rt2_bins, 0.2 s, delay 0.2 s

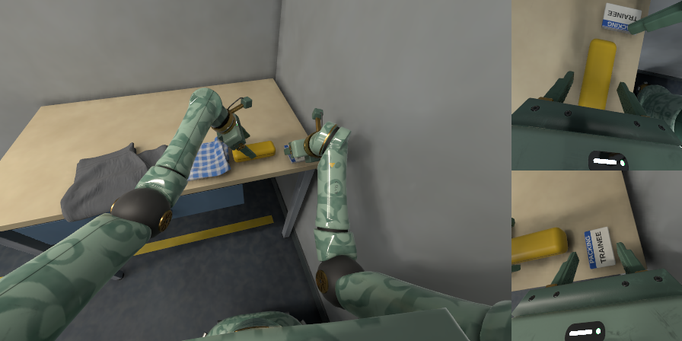R 606 -195 847, 64 9 -77, 14 -99 0, 70. L 634 -31 858, 15 -51 -85, -99 -14 -9, 80. Base. Head -6 52. Camera 161 -7 1317, 62 -6 -79, -10 -100 0

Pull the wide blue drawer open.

0 122 135 139 128 128 139 92 123 141 136 128 128 128 77 128 128 128 128 128
